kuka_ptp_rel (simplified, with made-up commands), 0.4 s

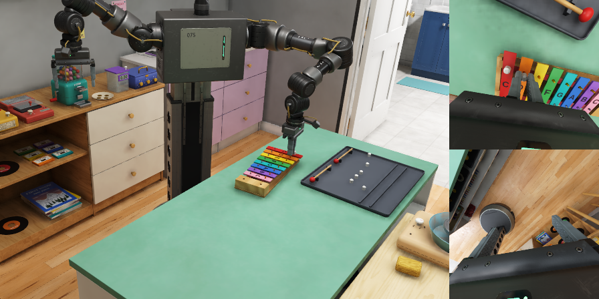R joints -1 128 1 117 -70 33 124, 350 -528 1147, 0 0 -100, 0 -100 0, 110. L joints 91 40 -115 113 -67 -8 24, 450 283 852, 0 0 -100, 68 -73 0, 13. Torso joints 752. Base. Camera 1994 -528 1688, -85 29 -44, 30 95 5

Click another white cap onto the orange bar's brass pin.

L: PTP_REL {A1 -1.24, A2 -0.30, A3 -0.18, A4 -0.97, A5 0.72, A6 -0.85, A7 -0.70}
L: GRIP(0.0)
